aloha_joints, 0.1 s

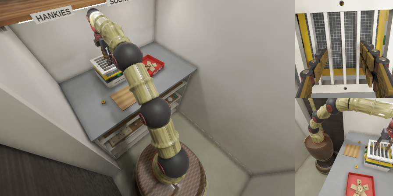R joints 10 42 7 45 0 85 -100, 790 -128 966, 0 0 -100, -100 -1 0, 61. Torso joints 29. Base. Camera 37 141 1513, 45 -39 -80, -65 -76 0
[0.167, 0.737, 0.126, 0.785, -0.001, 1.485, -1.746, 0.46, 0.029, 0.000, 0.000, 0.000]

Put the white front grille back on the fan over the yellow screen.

[0.174, 0.741, 0.124, 0.781, -0.006, 1.484, -1.752, 0.39, 0.029, 0.000, 0.000, 0.000]
